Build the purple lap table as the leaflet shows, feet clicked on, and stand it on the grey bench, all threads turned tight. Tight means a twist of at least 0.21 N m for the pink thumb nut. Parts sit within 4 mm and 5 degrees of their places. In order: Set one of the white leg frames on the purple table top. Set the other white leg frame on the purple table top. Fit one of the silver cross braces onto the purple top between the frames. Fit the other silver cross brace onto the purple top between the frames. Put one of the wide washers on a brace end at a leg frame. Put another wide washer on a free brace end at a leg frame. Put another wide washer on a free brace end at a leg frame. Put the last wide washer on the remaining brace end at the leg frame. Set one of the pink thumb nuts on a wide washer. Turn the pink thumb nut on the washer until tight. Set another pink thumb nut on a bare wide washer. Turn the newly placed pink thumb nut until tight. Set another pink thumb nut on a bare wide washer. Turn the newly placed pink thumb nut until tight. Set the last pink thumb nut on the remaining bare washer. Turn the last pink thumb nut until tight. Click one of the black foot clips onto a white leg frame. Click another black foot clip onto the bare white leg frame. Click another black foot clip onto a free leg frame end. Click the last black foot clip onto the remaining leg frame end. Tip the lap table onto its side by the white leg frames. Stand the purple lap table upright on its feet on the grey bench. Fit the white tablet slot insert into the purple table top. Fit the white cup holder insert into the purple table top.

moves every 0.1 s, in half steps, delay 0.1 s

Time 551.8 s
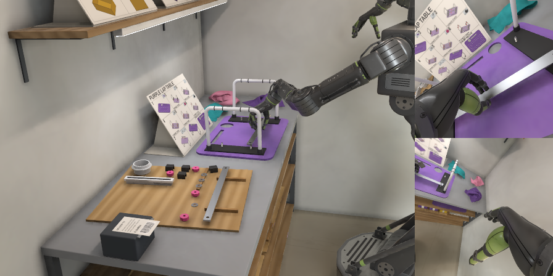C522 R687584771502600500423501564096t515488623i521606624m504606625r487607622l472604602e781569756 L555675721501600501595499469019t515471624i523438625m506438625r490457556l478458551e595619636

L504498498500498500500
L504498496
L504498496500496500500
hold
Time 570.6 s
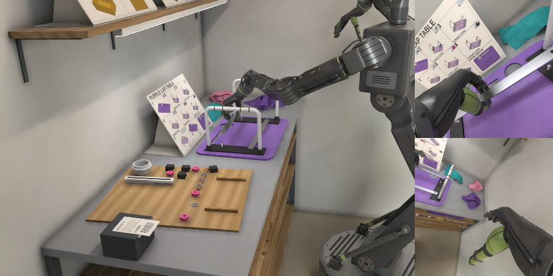C522 R668584782500600500423500564096t515488623i521606624m504606625r487607622l472604602e746583778 L525669731502600500595498469019t515471624i523438625m506438626r490457556l478458551e575615650

L500522496
L500510496
L500500498
L500498498
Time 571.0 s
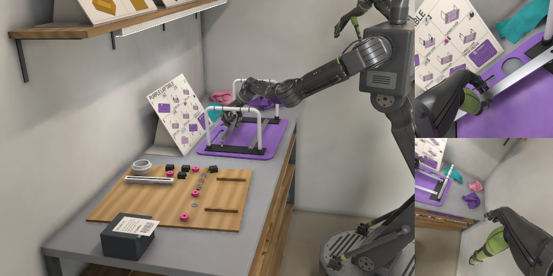C522 R668584782500600500423500564096t515488623i521606624m504606625r487607622l472604602e746583778 L525674730502600500595498469019t515471624i523438625m506438626r490457556l478458551e576616650

hold
hold
hold
Lt501478493m500511495
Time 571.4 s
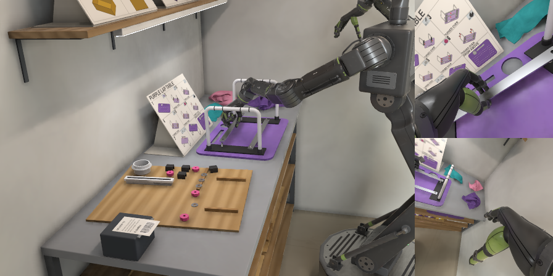C522 R668584782500600500423500564096t515488623i521606624m504606625r487607622l472604602e746583778 L525674731502600500595498469019t515471624i523438625m506438626r490457556l478458551e576616650

L498494496
L497494494
hold
hold
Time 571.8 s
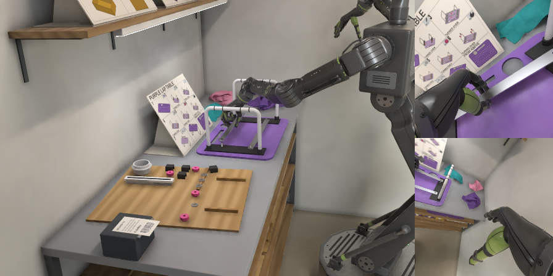C522 R668584782500600500423500564096t515488623i521606624m504606625r487607622l472604602e746583778 L524674730502600500595498469019t514472624i523438625m506438625r490457556l478458551e576616650

hold
L500500498
L500502498
L500502498500498500500
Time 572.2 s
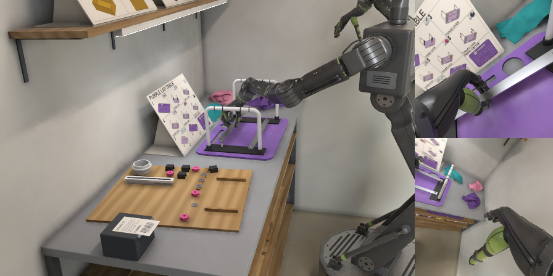C522 R668584782500600500423500564096t515488623i521606624m504606625r487607622l472604602e746583778 L524674730502600500595498469019t514472624i523438625m506438625r490457556l478458551e576616650

L500502496
hold
hold
hold
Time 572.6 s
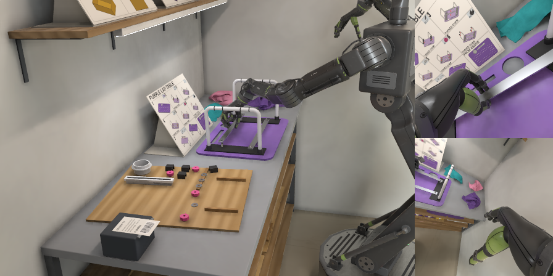C522 R668584782500600500423500564096t515488623i521606624m504606625r487607622l472604602e746583778 L524675730502600500595498470019t514472624i523438625m506438625r490457556l478458551e577617651

L500502498
L500504498500498500500
L500506498
L500504498
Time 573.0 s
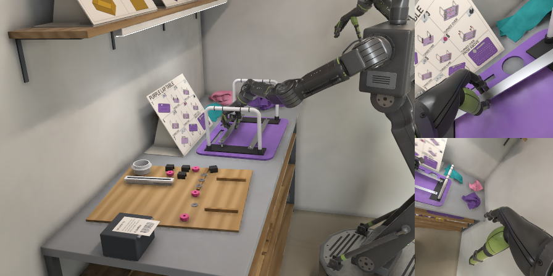C522 R668584782500600500423500564096t515488623i521606624m504606625r487607622l472604602e746583778 L524676730502600500596498471019t514472624i523438625m506438625r490457556l478458551e577617652

L500504496
L500504496
L500504498
L502504498t503477493
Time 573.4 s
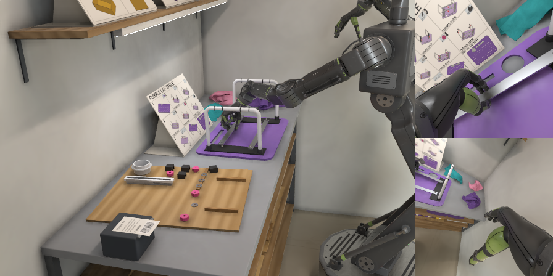C522 R668584782500600500423500564096t515488623i521606624m504606625r487607622l472604602e746583778 L524678730502600500596498471019t514472624i523438625m506438625r490457556l478458551e578617652

hold
hold
hold
L500504496
L500510498500500502500
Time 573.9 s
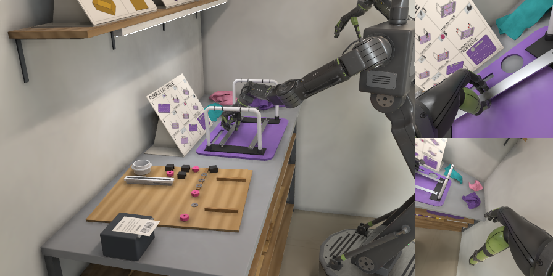C522 R668584782500600500423500564096t515488623i521606624m504606625r487607622l472604602e746583778 L524679730502600500596498471019t514472624i523438625m506438625r490457556l478458551e578618652

L500510498
L500504498
hold
hold
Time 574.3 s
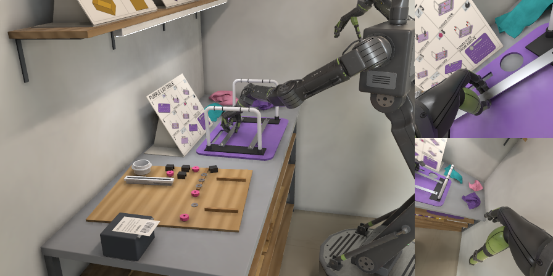C522 R668584782500600500423500564096t515488623i521606624m504606625r487607622l472604602e746583778 L524681730501600500596499471019t515472624i523438625m506438625r490457556l478458551e579618653

hold
L502498498t501488497i499506498m500506498
Lt499500500i500501500m500501500
Lt500502500i500498500m500498500
Lt500504500i500496500m500496500
L500498496t501506500i500492500m500491500r500501502l500501501
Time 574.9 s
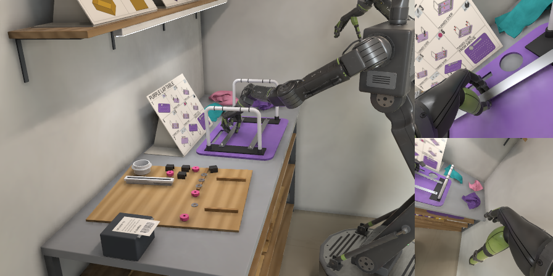C522 R668584782500600500423500564096t515488623i521606624m504606625r487607622l472604602e746583778 L524681730501600500596499471023t514474625i523437625m506436626r490457556l478458551e579618653

Lm500492500r500503503l500500503
Lt501502500m500496500r500501505l500501504
Lt500499500r500501503l501503504
L500488498r500500502l501502505
